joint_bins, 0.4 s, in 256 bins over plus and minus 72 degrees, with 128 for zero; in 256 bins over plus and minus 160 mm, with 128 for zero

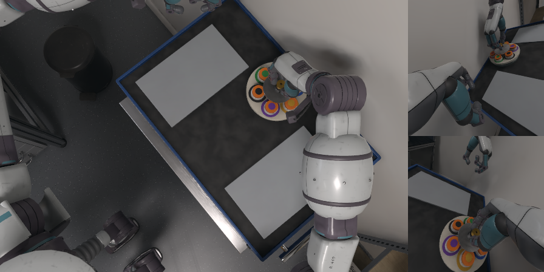R joints 124 21 -71 75 98 -74 -22, 840 74 106, -1 -1 -100, 27 96 -1, 16, tips 21 40 153, 34 76 154, 9 76 154. L joints 145 66 -95 94 104 -67 -7, 773 376 155, 0 0 -100, -82 58 0, 25, tips 24 -27 133, 25 -90 135, 9 -54 93. Torso joints 339. Base. Camera 486 -25 1042, 10 13 -99, 77 -63 0

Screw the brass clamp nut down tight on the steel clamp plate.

135 132 116 148 92 132 210 0 128 128 128 128 128 128 128 127 128 128 128 128 128 128 128 128 53 128 128 128 128 128 128 128 128 128 128 128 128 128
